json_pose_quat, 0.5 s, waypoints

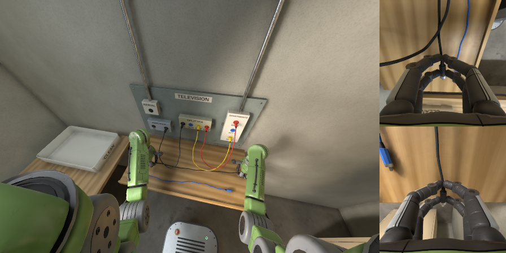R 473 -257 36, 0 3 -100, 100 -2 0, 0, tips 19 -6 147, 18 8 147, -18 12 146, -18 -11 146. L 426 297 96, 0 -2 -100, -100 2 0, 0, tips 18 5 147, 18 -9 148, -18 -11 146, -18 12 146. Base. Head 9 48. Camera 110 12 827, 66 11 -74, 16 -99 0
{"right": {"position": [0.473, -0.257, 0.036], "rotation": [0.011, -0.712, -0.702, -0.010], "gripper": 0.000, "thumb": [0.019, -0.006, 0.147], "index": [0.018, 0.008, 0.147], "middle": [-0.018, 0.012, 0.146], "ring": [-0.018, -0.011, 0.146]}, "left": {"position": [0.426, 0.297, 0.096], "rotation": [0.006, 0.701, -0.714, 0.007], "gripper": 0.000, "thumb": [0.018, 0.005, 0.147], "index": [0.018, -0.009, 0.148], "middle": [-0.018, -0.011, 0.146], "ring": [-0.018, 0.012, 0.146]}, "base": [0.000, 0.000, 0.000], "head": [0.159, 0.839]}

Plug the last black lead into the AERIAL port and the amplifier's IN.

{"right": {"position": [0.374, -0.254, 0.055], "rotation": [-0.009, -0.649, -0.760, -0.025], "thumb": [0.019, 0.030, 0.120], "index": [0.018, -0.041, 0.104], "middle": [-0.018, -0.036, 0.108], "ring": [-0.018, 0.034, 0.109]}, "left": {"position": [0.394, 0.295, 0.093], "rotation": [0.010, 0.644, -0.765, 0.006], "thumb": [0.018, -0.032, 0.119], "index": [0.018, 0.041, 0.104], "middle": [-0.018, 0.037, 0.108], "ring": [-0.018, -0.035, 0.109]}, "head": [0.161, 0.837]}
